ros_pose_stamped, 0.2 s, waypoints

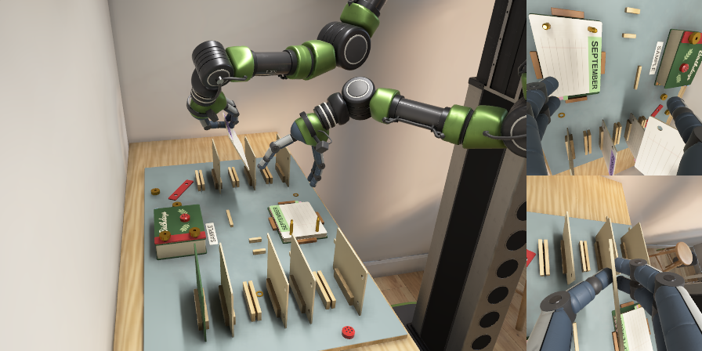R 569 -198 1055, -47 -57 -67, -85 10 51, 0, tips 0 -8 145, 12 7 146, -12 6 146. L 448 -32 986, 39 -8 -92, 92 -1 39, 120, tips 0 69 145, 12 -68 147, -12 -68 146. Base. Camera 726 867 1484, -21 -85 -48, -97 23 1
right_pose: {position: {x: 0.5694, y: -0.1978, z: 1.0550}, orientation: {x: 0.669, y: -0.621, z: 0.024, w: 0.407}}
right_gripper: {position: 0.0000}
right_thumb: {thumb_x: 0.0000, thumb_y: -0.0081, thumb_z: 0.1446}
right_index: {index_x: 0.0115, index_y: 0.0067, index_z: 0.1462}
right_middle: {middle_x: -0.0115, middle_y: 0.0062, middle_z: 0.1464}
left_pose: {position: {x: 0.4476, y: -0.0320, z: 0.9855}, orientation: {x: 0.701, y: 0.684, z: 0.116, w: 0.167}}
left_gripper: {position: 0.1198}
left_thumb: {thumb_x: 0.0000, thumb_y: 0.0687, thumb_z: 0.1452}
left_index: {index_x: 0.0115, index_y: -0.0681, index_z: 0.1467}
left_middle: {middle_x: -0.0115, middle_y: -0.0682, middle_z: 0.1461}
base: {forward: 0.0000, left: 0.0000, turn_left: 0.000}

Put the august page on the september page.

right_pose: {position: {x: 0.5479, y: -0.1744, z: 1.0484}, orientation: {x: 0.658, y: -0.591, z: -0.036, w: 0.465}}
right_thumb: {thumb_x: 0.0000, thumb_y: 0.0049, thumb_z: 0.1382}
right_index: {index_x: 0.0115, index_y: -0.0045, index_z: 0.1414}
right_middle: {middle_x: -0.0115, middle_y: -0.0062, middle_z: 0.1407}
left_pose: {position: {x: 0.4613, y: -0.0549, z: 1.0173}, orientation: {x: 0.687, y: 0.663, z: 0.167, w: 0.245}}
left_thumb: {thumb_x: 0.0000, thumb_y: 0.0688, thumb_z: 0.1451}
left_index: {index_x: 0.0115, index_y: -0.0683, index_z: 0.1468}
left_middle: {middle_x: -0.0115, middle_y: -0.0685, middle_z: 0.1462}
base: {forward: 0.0002, left: 0.0001, turn_left: 0.000}
